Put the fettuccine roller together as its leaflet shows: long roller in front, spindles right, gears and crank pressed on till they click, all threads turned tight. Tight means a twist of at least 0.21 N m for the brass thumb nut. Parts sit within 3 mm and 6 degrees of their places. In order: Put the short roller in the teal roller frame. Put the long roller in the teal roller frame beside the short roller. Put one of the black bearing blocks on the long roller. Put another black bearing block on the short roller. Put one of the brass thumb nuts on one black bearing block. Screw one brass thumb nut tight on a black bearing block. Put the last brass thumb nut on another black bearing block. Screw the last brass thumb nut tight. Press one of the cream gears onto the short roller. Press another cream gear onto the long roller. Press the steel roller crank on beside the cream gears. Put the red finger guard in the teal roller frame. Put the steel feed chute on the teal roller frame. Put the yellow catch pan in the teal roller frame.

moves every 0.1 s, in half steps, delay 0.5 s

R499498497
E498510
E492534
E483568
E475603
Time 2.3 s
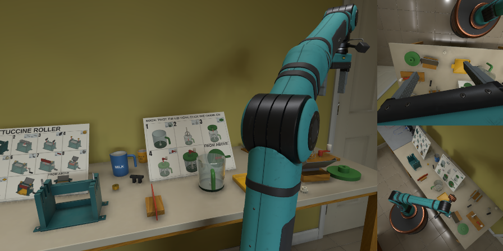C513 R622522447500600500414500449110

E468627
E466637
E468629
E474605
E483568
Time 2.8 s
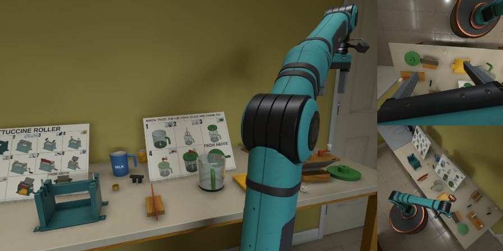C513 R622522448500600500414500449110

hold
hold
hold
hold
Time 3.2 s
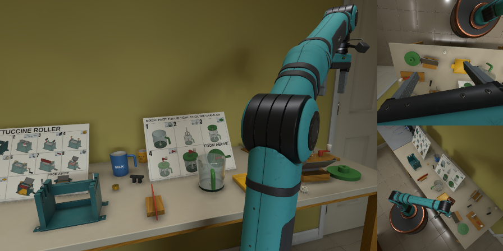C513 R622522448500600500414500449110

hold
hold
R498510520507500497460
R495526548516502493460
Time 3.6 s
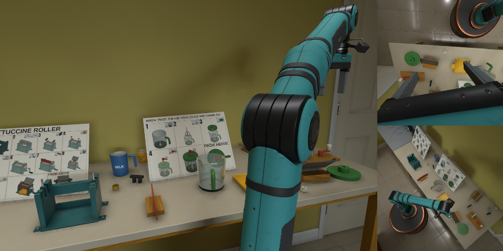C513 R622522447500600500414500449110

R491546581523502488460
R490560603530502485461
R488566616532502484500
R490570621537502484500
R488568622536504486500
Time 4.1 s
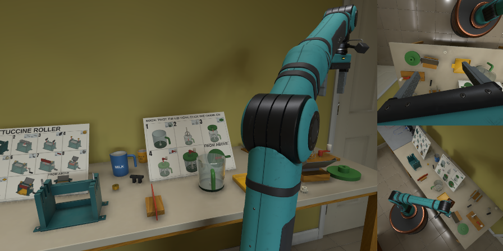C513 R622522449501600501414501449093

R487568621535504487500
R486568622531504489500
R486570621529502493500
R486570621525502495500
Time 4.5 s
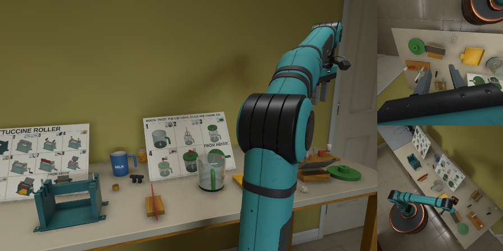C513 R621532466509598517414516451043

R484570619523502498500
R483570618520504501500
R483570618516504503500
R483572617513502506500
